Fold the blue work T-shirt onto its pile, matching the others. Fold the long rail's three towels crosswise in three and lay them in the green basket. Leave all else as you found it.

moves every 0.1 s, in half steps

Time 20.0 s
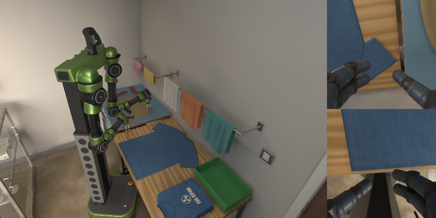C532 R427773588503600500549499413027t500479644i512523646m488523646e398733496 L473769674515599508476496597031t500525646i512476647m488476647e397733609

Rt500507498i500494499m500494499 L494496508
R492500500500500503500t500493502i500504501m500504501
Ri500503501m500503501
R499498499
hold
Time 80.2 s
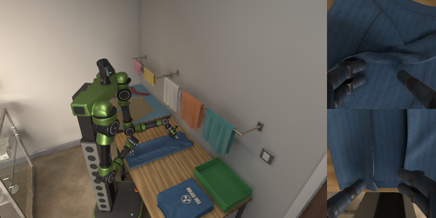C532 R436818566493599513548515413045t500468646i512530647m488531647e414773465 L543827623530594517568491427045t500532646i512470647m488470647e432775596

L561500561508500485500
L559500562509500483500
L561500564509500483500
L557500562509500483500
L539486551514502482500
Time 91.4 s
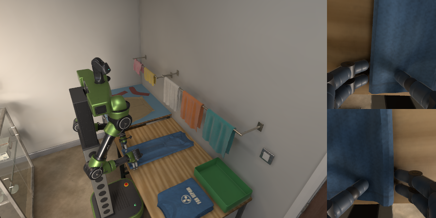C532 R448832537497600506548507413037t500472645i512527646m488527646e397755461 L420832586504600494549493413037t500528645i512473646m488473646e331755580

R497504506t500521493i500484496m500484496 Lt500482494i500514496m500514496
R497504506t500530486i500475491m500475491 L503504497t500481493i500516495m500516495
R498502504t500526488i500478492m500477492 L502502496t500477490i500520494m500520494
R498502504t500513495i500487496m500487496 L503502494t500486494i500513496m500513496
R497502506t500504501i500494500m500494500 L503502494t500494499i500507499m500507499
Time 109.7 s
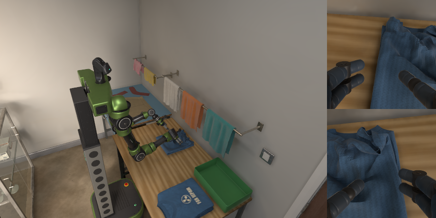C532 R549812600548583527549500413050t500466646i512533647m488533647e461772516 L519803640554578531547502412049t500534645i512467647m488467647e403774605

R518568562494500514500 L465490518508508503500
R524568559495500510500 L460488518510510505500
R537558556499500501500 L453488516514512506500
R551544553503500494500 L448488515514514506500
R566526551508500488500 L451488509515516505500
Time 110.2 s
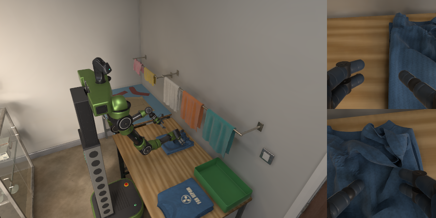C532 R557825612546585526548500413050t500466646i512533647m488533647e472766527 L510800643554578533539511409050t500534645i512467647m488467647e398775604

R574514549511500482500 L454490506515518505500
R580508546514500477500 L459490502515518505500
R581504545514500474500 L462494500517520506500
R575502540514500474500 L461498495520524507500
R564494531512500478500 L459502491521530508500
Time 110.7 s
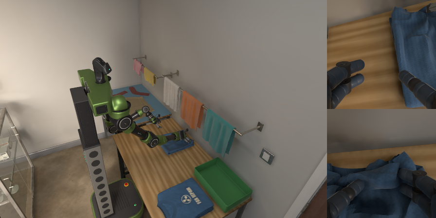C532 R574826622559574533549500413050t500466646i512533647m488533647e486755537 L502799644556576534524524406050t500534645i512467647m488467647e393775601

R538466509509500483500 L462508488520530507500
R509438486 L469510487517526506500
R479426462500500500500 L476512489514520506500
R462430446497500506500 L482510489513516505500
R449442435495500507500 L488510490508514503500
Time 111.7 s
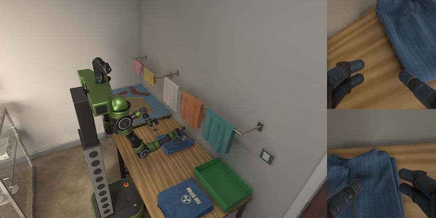C532 R562807605559573533551497414050t500466646i512533647m488533647e469769521 L495803640560574532498541409050t500534645i512467647m488467647e388775599

R457504474477472478500 L491510490511514503500
R459508478476468476500 L492510488511516503500
R460510480474468475500 L491510487513516505500
R459508478474468475500 L492510485513518505500
R457508477473468476500 L492510485513518505500
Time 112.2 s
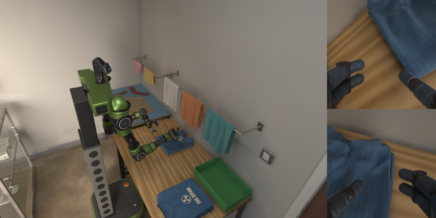C532 R554809600565568534566472431050t500466646i512533647m488533647e461772517 L493806638561573531486548413050t500534645i512467647m488467647e386775598

R454508477474466478500 L494510484514518506500
R454506477474466478500 L494510484515520505500
R453508475474466478500 L494510484515520505500
R455506474476466479500 L494510481515522505500
R452506471474464480500 L494510481517522506500
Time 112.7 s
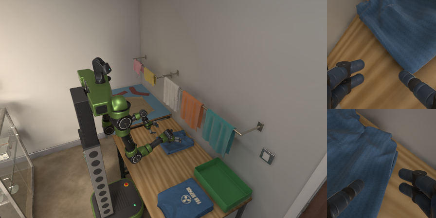C532 R544811595566565538574450456050t500466646i512533647m488533647e454774513 L492808635563572529472556422050t500534645i512467647m488467647e385775597

R452504471474464480500 L495510480517522506500
R450504469473464482500 L495510480517522506500
R449506468474464483500 L497510479517524506500
R448504466472464485500 L495510477517526506500
R448506464472464485500 L497510476518526505500
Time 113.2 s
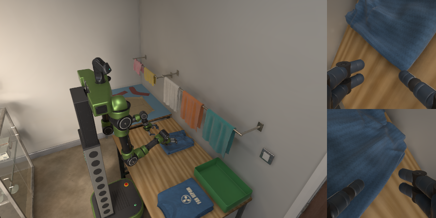C532 R534812589564564543574434488050t500466646i512533647m488533647e447775507 L492811630565571527457564436050t500534645i512467647m488467647e384775597

R447504462472464485500 L497508476520526507500
R444504459472464487500 L497508476520528507500
R444502456471464489500 L497508476520528507500
R448502458473466492500 L497508476518528505500
R454500461476470492500 L498506477517526504500
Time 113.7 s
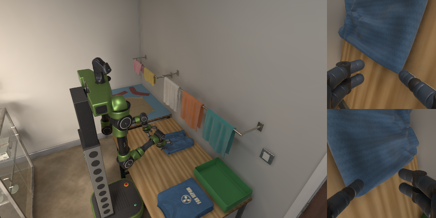C532 R522813581558568546567429521050t500466646i512533647m488533647e440775501 L491813625567570524443569456050t500534645i512467647m488467647e382775597

R460500468480474493500 L500504479514522503500
R469500474485480495500 L499502484511516503500
R480500483490488498500 L499502490508510503500
hold
hold
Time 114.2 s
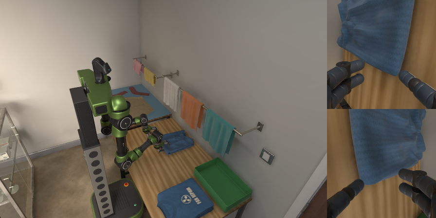C532 R517813577554571546562430534050t500466646i512533647m488533647e437775498 L491813623568570522438571466050t500534645i512467647m488467647e382775597

hold
R499500499
hold
Re499490499 L499500499e497490500
R499500499e497480497 Le496480498
Re496468496 Le496468498
Re496462496 Le496462498
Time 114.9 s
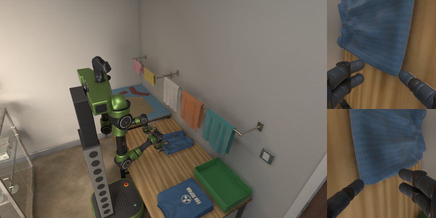C532 R517813577554571546562430534050t500466646i512533647m488533647e436773498 L492813623568570522438571466050t500534645i512467647m488467647e381773597

Re496456496 Le496456498
Re497452497 Le496452498
Re497450497 Le497450500
Re499448499 Le499448499
Re500450500 Le500450500
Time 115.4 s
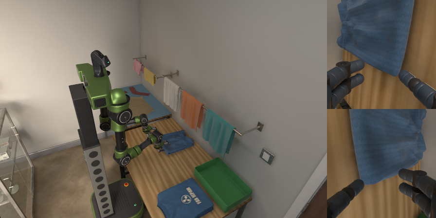C532 R517813576554571546562430534050t500466646i512533647m488533647e436763497 L492813623568570522438571466050t500534645i512467647m488467647e381763596

Re500452500 Le500452500
Re501458501 Le501458501
R497498500e501464501 L499498499e503464500
Re501472501 L499496499e503472500
Le500480500
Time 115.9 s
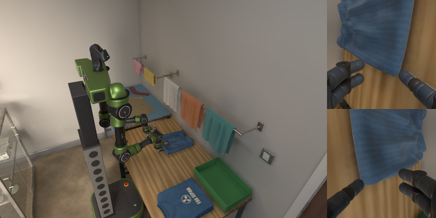C532 R517813577554571546562430534050t500466646i512533647m488533647e436754497 L492813623568570522438571466050t500534645i512467647m488467647e381754596

hold
hold
hold
hold
R503500500497500503500 L501500501497500503500
R506502503495500507500 L506504503495500507500
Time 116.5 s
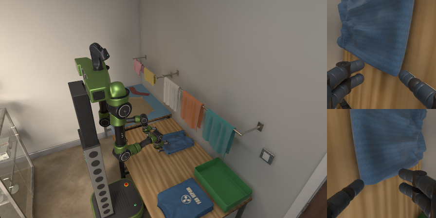C532 R517813577554571545563430535050t500466646i512533647m488533647e436753498 L492813623568570522438570466050t500534645i512467647m488467647e381753597

R510506505494500511500 L511508506492500512500
R512510508492500515500 L514512506491500517500
R514514509488500519500 L518514508489500521500
R516514512488500522500 L518516508488500522500
R515516511486500523500 L518516508486500523500
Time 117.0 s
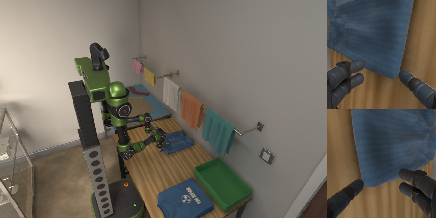C532 R520816578545579541570440539050t500466646i512533647m488533647e443753504 L495816624559579517430560461050t500534645i512467647m488467647e391753599

R514516509486500523500 L515516508485500525500
R512518508485500525500 L514518506486500526500
R511520506485500525500 L514520506486500526500
R511524506485500525500 L513526505487500525500
R510530508485500525500 L513530505487500525500
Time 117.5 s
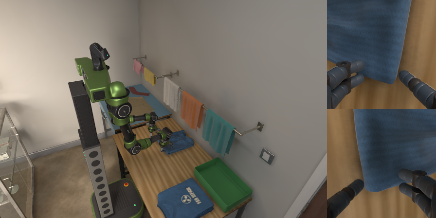C532 R522821580530590532579458544050t500466646i512533647m488533647e455751514 L498821625543590509421542456050t500534645i512467647m488467647e406751604

R508530506485500522500 L511530503488500522500
R505528506488500519500 L508528503489498521500
R503522503489500515500 L506522503491498517500
R501518501492500512500 L501518501492500515500
hold
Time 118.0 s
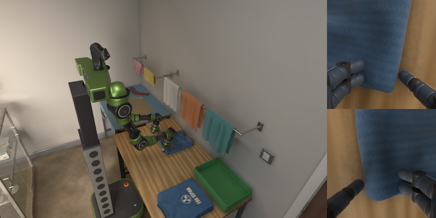C532 R524827581517596523584473547050t500466646i512533647m488533647e465747522 L500827626529596502416527453050t500534645i512467647m488467647e418747608

R499504499
R499500499499500501500
hold
hold
hold
hold
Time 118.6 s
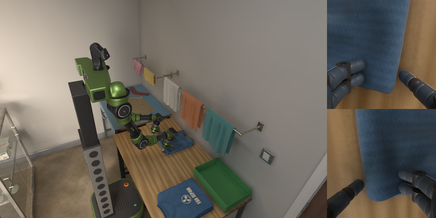C532 R524828581515596522585476547050t500466646i512533647m488533647e466746523 L499828626527596501415524453050t500534645i512467647m488467647e420746608

R499500499 L499500499
R497502500
R497504500 L499502499
R497504500
R499504499
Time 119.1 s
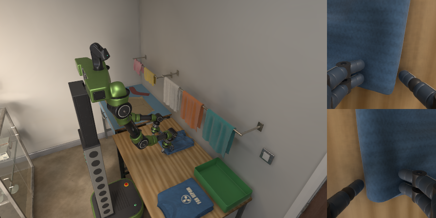C532 R523829581515596522585476547050t500466646i512533647m488533647e466746523 L500828626527596501415524453050t500534645i512467647m488467647e420746608

R499504499 L497502500
R499506499
R499506499 L497504500
R499506499
R499504499 L499504499
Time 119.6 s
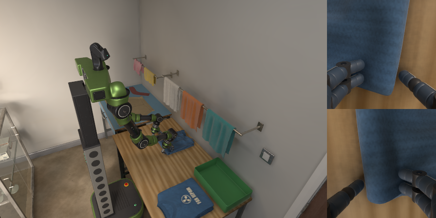C532 R524830581515596522585476547050t500466646i512533647m488533647e467746523 L499829626527596501415524453050t500534645i512467647m488467647e420746609

R499504499 L499504499
L500504500
R500504500501500499500t500503500i500498500m500498500 L500506500501500499500t500498500i500502500m500502500
R500504500503500494500t500507499i500494499m500494499 L501506501502500496500t500492499i500506499m500506499
R503506500506500492500t500515497i500489498m500489498 L501506501505500493500t500496499i500503499m500503499
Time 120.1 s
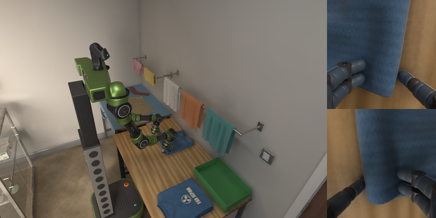C532 R524830581516596523584475547046t500468645i512531647m488532647e467746524 L500830626528596501415525453047t500532645i512469646m488468647e420746609

R503504500505500490500t500524492i500481495m500481495 L503506503505500490500t500486497i500511498m500511498
R504502502506500489500t500527489i500478493m500477493 L504502502506500489500t500480494i500516496m500517496
R503500503505500490500t500517494i500484496m500483496 L504502502506500489500t500478493i500518496m500519495
R501502501508500490500t500506499i500493499m500492499 L501500501506500489500t500482493i500516496m500517495
R500504500506500492500t500495504i500502502m500501502 L500500500506500492500t500492499i500509499m500510499
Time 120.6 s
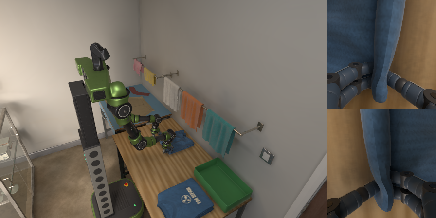C532 R525831582523594527582467546007t500490639i512514643m488514643e464748521 L501831627535593505417534455007t500510639i512486643m488486643e417748607

R501504501506500492500t500487506i500508503m500508503 L501502501505500490500t500497501i500505500m500506500
R503504503505500490500t500485506i500510503m500510503 L501502501505500490500t500505503i500499501m500499501
R504502502505500490500i500507503m500508503 L503502503505500490500t500510504i500494502m500494502
R504504502506500489500t500491503i500503501m500506502 L503502503506500492500t500512504i500492502m500492502
R503506503506500489500t500498501i500498500m500499500 L504502502506500492500t500509504i500494503
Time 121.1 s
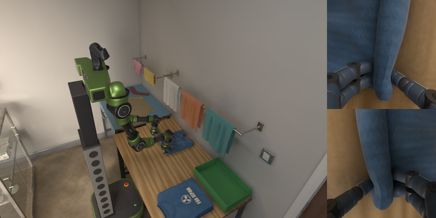C532 R526831582529591530580460545026t500480644i512523647m488523647e461749519 L501831627541591508420540456018t500517643i512482645m488482645e414749606

R504506502506500489500t500506499i500492498m500492498 L504504502505500490500t500507503i500498501m500496502
R506506503505500490500t500516494i500485495m500484495 L504506502505500490500t500501501i500502500m500502500
R506504503506500492500t500526488i500477491m500477491 L506506503506500489500t500490497i500510497m500510497
R504500504506500492500t500526486i500478490m500477490 L506504503506500489500t500480491i500519493m500519493
R503500503506500489500t500518491i500484494m500483493 L504500502506500489500t500473486i500524490m500524490
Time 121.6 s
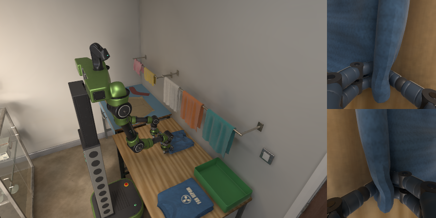C532 R527831583535587534577452543003t500492640i512512643m488512643e459750517 L503831628547587512423548458006t500510641i512487644m488487644e411750605

R501500501506500489500t500517492m500484494 L501496501506500489500t500476487i500521491m500522491
R500502500506500489500t500516492 L500500500506500489500t500481490i500517493m500518493
R501502501506500492500t500521489i500481492m500481492 L500502500505500490500t500486494i500513495m500513495
R504502502506500492500t500522487i500480491m500480491 L503502500505500490500t500492497i500509497m500508497
R504502502505500493500i500479491m500479491 L503502503505500493500t500493498i500507498m500507498
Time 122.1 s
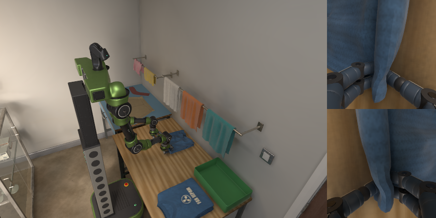C532 R528831583541583537573445541003t500492641i512512644m488512644e456751515 L503831628554583515427555460006t500510642i512487644m488488644e407750604

Rt500523487 L501502501i500508498
R500504500i500479490 Lt500492497m500508497
Rm500479490 L500502500t500491497i500509497m500509497
Rt500523486i500479490
Rm500478490 L500502500
L500502500t500489495i500511496m500511496
Lt500486494i500513495m500514495
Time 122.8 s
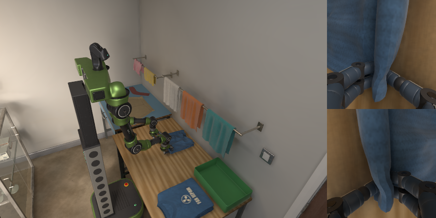C532 R528832583543582538572444540003t500492641i512511644m488512644e455751514 L504832628555582516427556460006t500510642i512487645m488487645e407751604

R500504500 L500502500t500482491i500516493m500516493
Lt500480489i500518492m500519492
L497504500t500477487i500521490m500521490
Lt500474484i500524488m500523488
hold
hold
R499504499
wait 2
L500504500
hold
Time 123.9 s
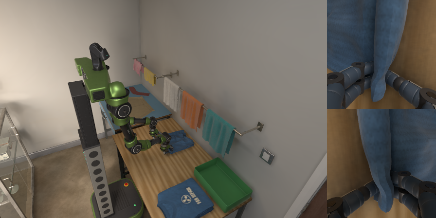C532 R528832583543582538572444540003t500492641i512511644m488512644e455751514 L504832628555582516428556460004t500509642i512488645m488488645e407751604

hold
hold
hold
hold
R500502500
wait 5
L497502500
R500494500e503492503 L497496500e501492501
R500480500e503478503 L497482500e501478501
R500462500e501462501 L497462500e501462501
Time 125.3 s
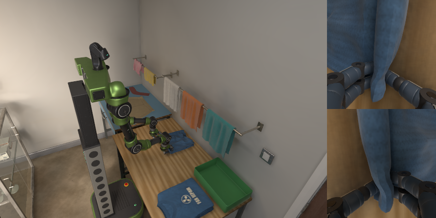C532 R528831583543582538572444540003t500492641i512511644m488511644e455750515 L504831629555582516427556460004t500509642i512488645m488488645e407750604

R500444500t500522487i500480490m500480490e500452500 L499444499t500476486i500522490m500522490e500452500
R499434499t500517491i500484493m500484493e499448499 L499434499t500481490i500518492m500517492e499448499
R497438497t500512495i500489496m500489496e500448500 L499438499t500487494i500513495m500513495e500448500
R499446499t500507498i500492498m500493498e501448501 L497446500t500491497i500510497m500509497e503448500
R499450499m500492497e503448503 L497450500e503448500
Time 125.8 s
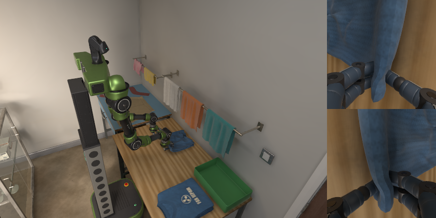C532 R528819583542582538572444540004t500491642i512512645m488512645e455739514 L504819628555582516427556460005t500510642i512487646m488488645e406739604

R500450500t500509497e503448503 L500450500t500490496i500510496m500510496e503448500
R500448500e501448501 L500448500i500511496e503448500
R499454499i500491496m500491496e503448503 L499456499m500511496e504448502
R499470499t500510496i500490496e504456504 L499470499e507456502
hold
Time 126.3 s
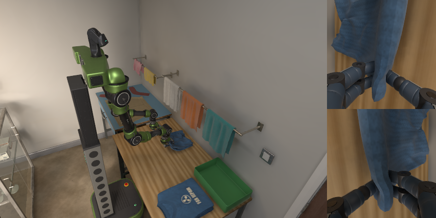C532 R528810583542582538572444540004t500491642i512512646m488512645e455729514 L504810629555582516427556460005t500510643i512488646m488488646e407729604

hold
Rm500490496 L497498500
hold
hold
hold
hold
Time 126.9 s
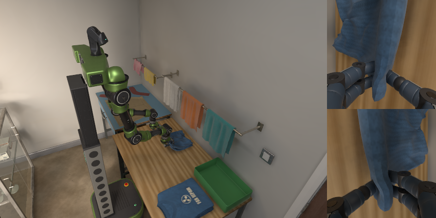C532 R528809583542582538572444540004t500491642i512512646m488512645e455728515 L504809629555582516427556460005t500510643i512488646m488488646e407727604

R497486500 L497486497
R497474500500500497500 L499476499
R497462500 L499462499501500499500
R497454497 L499454499
R497446497501500499500 L496444498502498496500
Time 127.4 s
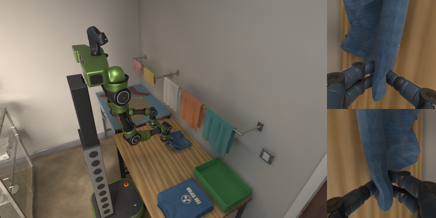C532 R528803583543582538572443540004t500491642i512512646m488512645e454728513 L504803628555582516428556460005t500510643i512488646m488488646e405728603

R497438497 L494438497
R497430500502502496500 L494430497502498496500
R497424500 L496424496503500497500
R496420498503500494500 L494420497504500496500
R494420497503500494500 L493420495503500494500t500489495
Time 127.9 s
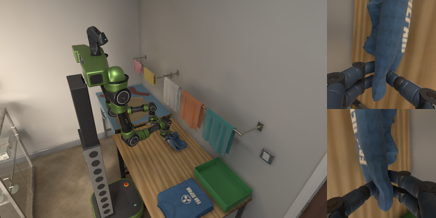C532 R528788583545580539571441539004t500491642i512512646m488512645e451729511 L503788628557580518429559461005t500510643i512488646m488488646e401729602

R492420494505500493500 L489420494503500492500
R488420492506500489500 L485420492505500490500
R482422489506500489500 L479422489506500489500
R478424488508500488500 L478422488508500488500
R475424487508500488500 L477424486508500488500
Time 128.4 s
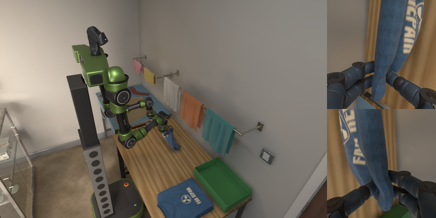C532 R525772582551575542566434536004t500491642i512512646m488512645e446729507 L500772626563575521434566463005t500510643i512487646m488488646e394729600

R474424486508500488500 L475424485508500488500
R472424485508500485500 L472426485509500486500
R471426483509500483500 L472426485509500483500
R467428481509500483500 L468428483511500482500
R466428480511500482500 L466428480511500482500
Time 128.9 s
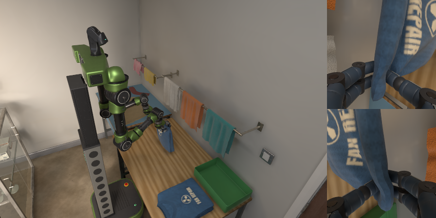C532 R520757579558567546559427533004t500491642i512512646m488512645e439730500 L495758624570567525441573467005t500510643i512487646m488488646e385730598

R466432480509500483500 L466432480509500483500
R467440481509500483500 L467438481509500483500
R470448484508500485500 L470446482508500485500
R472454485508500488500 L472454485508500488500
R477460486506500489500m500490496 L477460486506500489500
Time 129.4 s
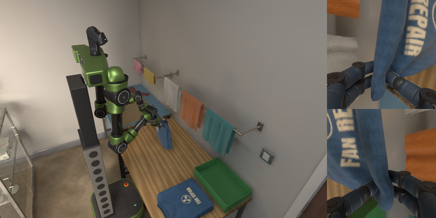C532 R513744575566557550550418528004t500491642i512512646m488512645e432729493 L488744620577557529450582472005t500510642i512487646m488488646e375729596

R481468488505500490500 L479468489503500492500
R485480492 L486480494503500494500
L492490497
hold
R499498499
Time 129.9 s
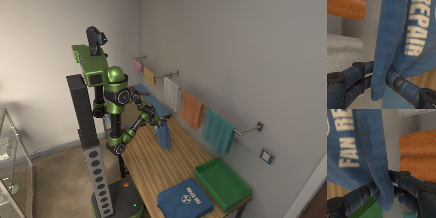C532 R511741574567554551547416526004t500491642i512512646m488512646e430729490 L486741619579554530453584474005t500510642i512487646m488488646e372729596

hold
hold
hold
hold
hold
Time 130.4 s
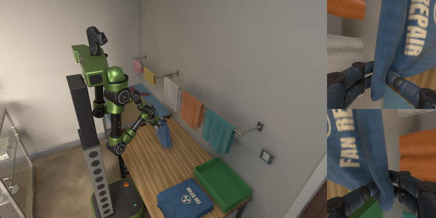C532 R511741574567554551547416526004t500491642i512512646m488512646e430729490 L486741619579554530453584474005t500510642i512487646m488488646e372729596

hold
hold
hold
hold
hold
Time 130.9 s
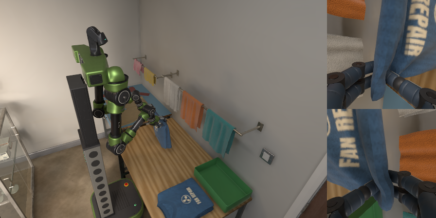C532 R511741574567554551547416526004t500491642i512512646m488512646e430729490 L486741619579554530453584474005t500510642i512487646m488488646e372729596

hold
hold
hold
hold
hold
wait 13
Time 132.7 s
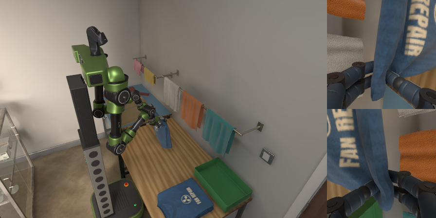C532 R511741574567554551547416526004t500491642i512512646m488512646e430729490 L486741619579554530453584474005t500510642i512487646m488488646e372729596

B499497500
B498492500
B496485500
B494478500
B491472500
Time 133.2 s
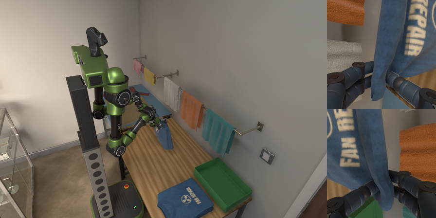C532 R513741567567554551547416527004t500491642i512512646m488512646e432729483 L488741612579554530453584473005t500510642i512487646m488488646e373729590

B490466500
B488460500
B487454500
B486450500
B485446500
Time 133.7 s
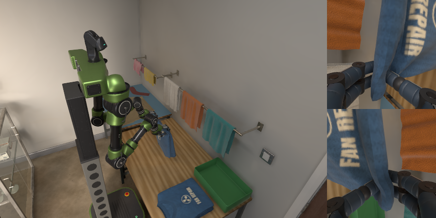C532 R518741542567554551547416526004t500491642i512512646m488512646e437729460 L493741587579554530453584474005t500510642i512487646m488488646e378729567

B483442500
B482439500
B481436500
B481434500
B481433500
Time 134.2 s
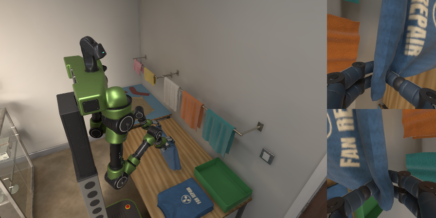C532 R526741507567554551547416526004t500491642i512512646m488512646e444729426 L501741551579554530453584474005t500510642i512487646m488488646e386729532

B481433500
R500498500 B481432500
B481433500
B481435500
B482438500
